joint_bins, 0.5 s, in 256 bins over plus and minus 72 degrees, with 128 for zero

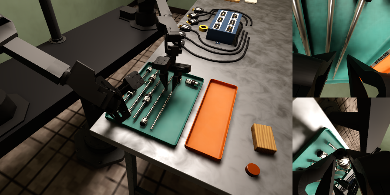R joints 19 27 90 39 83 -68, 403 -219 92, -43 51 -75, -83 11 55, 22. L joints 45 51 49 4 56 -40, 506 3 41, 24 -32 -92, 97 15 20, 23. Camera 754 -538 587, -39 58 -72, 82 57 2

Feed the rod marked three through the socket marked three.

128 128 128 128 128 128 45 128 135 121 128 127 129 91
